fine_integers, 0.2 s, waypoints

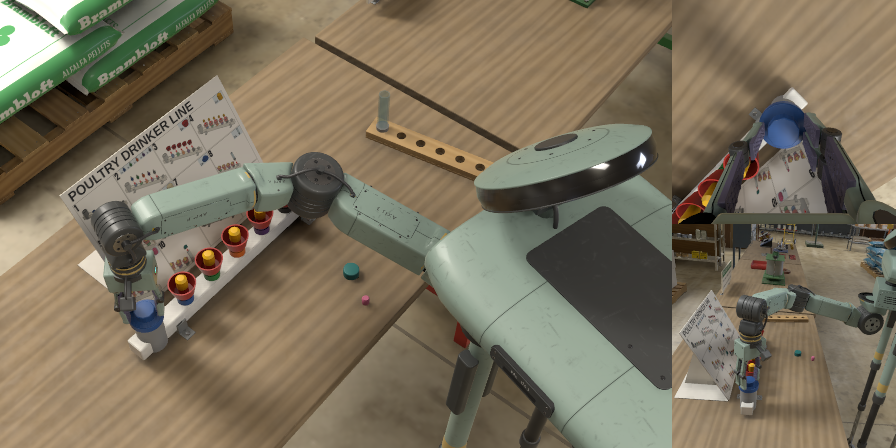R 598 506 132, 0 0 -100, 52 86 0, 49. Base. Camera -322 718 1528, 50 -35 -79, -58 -82 0
59778,50577,13216,8409,30262,4,4914,0,0,0

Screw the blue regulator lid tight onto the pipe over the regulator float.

59775,50574,13215,1249,31384,6,4918,14,-7,0
